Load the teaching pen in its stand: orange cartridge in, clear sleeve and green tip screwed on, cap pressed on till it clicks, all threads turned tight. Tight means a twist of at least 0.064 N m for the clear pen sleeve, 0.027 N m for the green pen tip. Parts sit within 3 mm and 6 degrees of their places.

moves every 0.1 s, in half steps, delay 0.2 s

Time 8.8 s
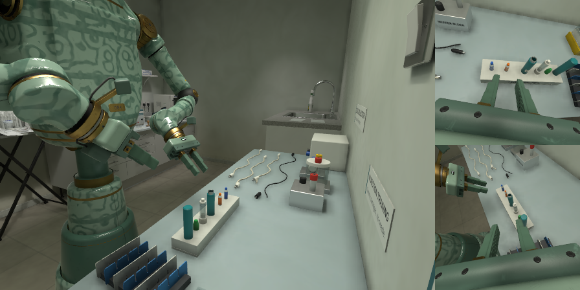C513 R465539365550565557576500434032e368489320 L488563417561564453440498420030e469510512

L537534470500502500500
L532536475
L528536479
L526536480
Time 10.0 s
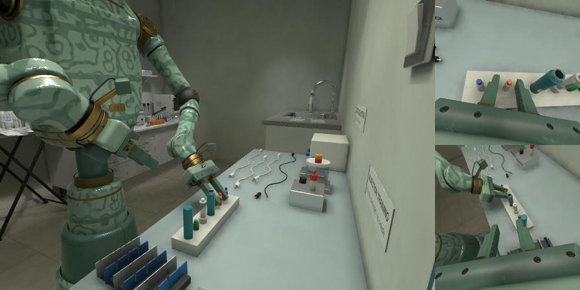C513 R465539365550565557576500434032e368489320 L503581405560564452438499421030e470511495

hold
hold
L498500501
hold
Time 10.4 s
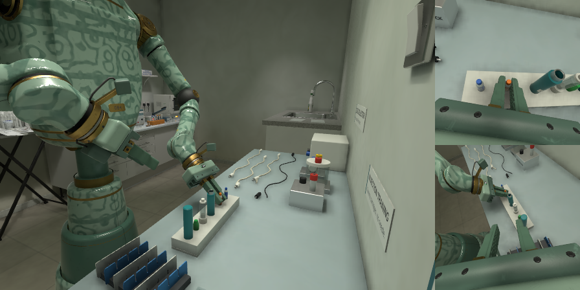C513 R465539365550565557576500434032e368489320 L503581405560564452438499421011e470511495

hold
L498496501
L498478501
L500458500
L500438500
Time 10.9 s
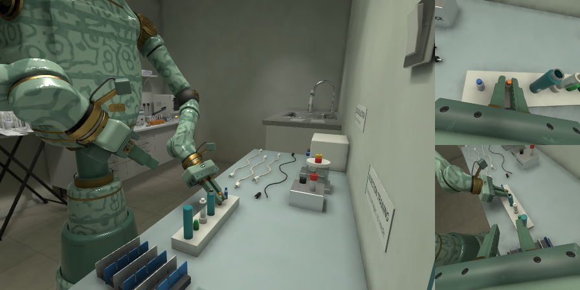C513 R465539365550565557576500434032e368489320 L503579405560564452438499421011e471510496

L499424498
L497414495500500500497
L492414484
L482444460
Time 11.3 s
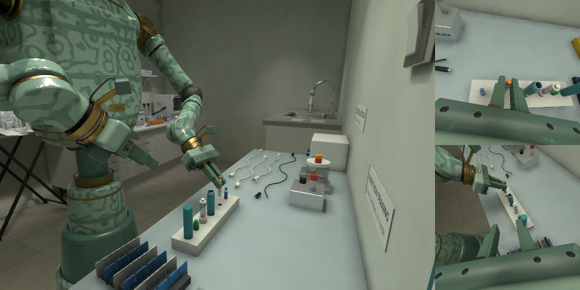C513 R465539365550565557576500434032e368489320 L503563405560564452438499421010e475507500

L470480441
L472498445
L479502459
L487502479
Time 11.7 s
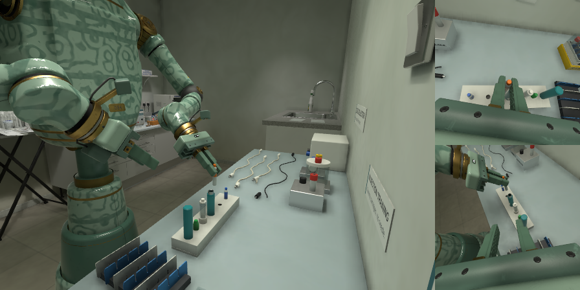C513 R465539365550565557576500434032e368489320 L497556393560564452438499421010e473508492

hold
hold
hold
L500500500
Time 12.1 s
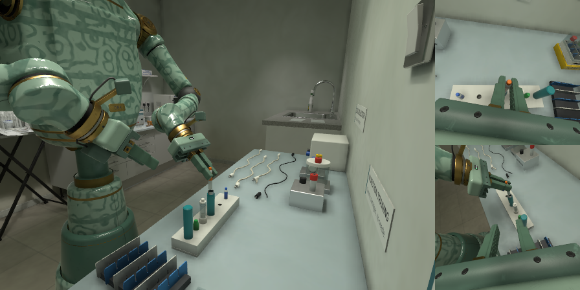C513 R465539365550565557576500434032e368489320 L496556392560564452438499421010e472509489

L503504501
L504506500
L503508501
L500508500
L500508500
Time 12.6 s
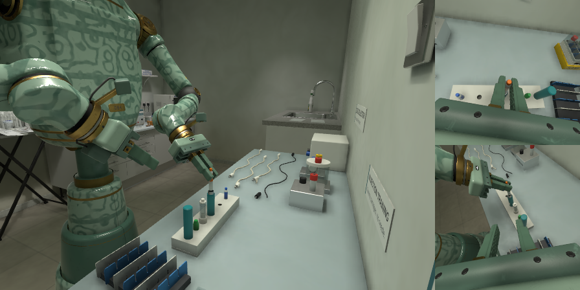C513 R465539365550565557575500434032e368489320 L497558392560564452438499421010e472509489

L500508500
L498510501
L498510501
L498508501
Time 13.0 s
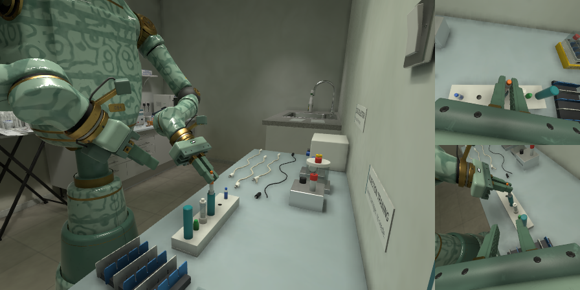C513 R465539365550565557575500434032e368489320 L497559392560564452438499421010e472509489

L500508500
hold
L500500500
hold
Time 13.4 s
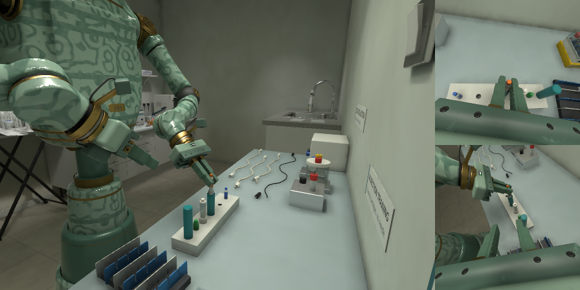C513 R465539365550565557576500434032e368489320 L497561391560564452438499421010e472509488

hold
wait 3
R505504506487476502500 L498500501500500500528
R513512512475450504500
R521516514465430506500
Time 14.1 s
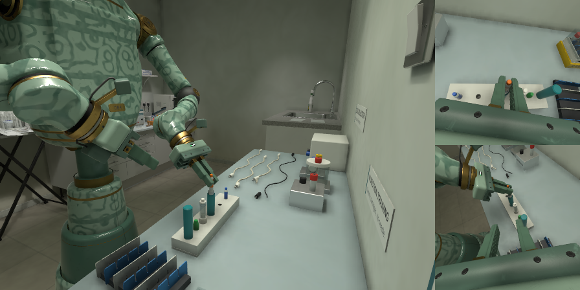C513 R465539366545567558580498440032e371489320 L497561392560564452438499421012e472510488

R522518513457416508500 L503500501499500498500
R524518512455410509500 L503512501494506492500
R523518511454408507500 L502524499488510486500
R526518511457408499500 L502530499485512483500
